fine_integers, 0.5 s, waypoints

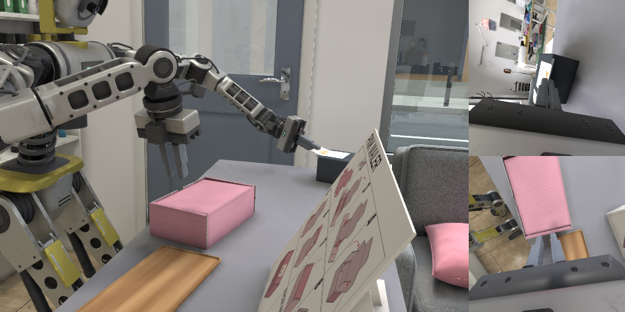R 416 -278 151, 10 25 -96, 95 -32 1, 15. L 679 285 85, 81 -51 -29, -28 10 -95, 0. Base. Camera 664 -1069 392, -17 95 -25, 98 18 3
41604,-27823,15082,-24105,-17423,-3416,1507,67884,28524,8455,-11015,18654,-14302,0,0,0,0

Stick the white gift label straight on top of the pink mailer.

41715,-27763,15066,-24109,-17422,-3404,1507,66474,29068,10729,-10984,18869,-14247,0,2,-12,-2
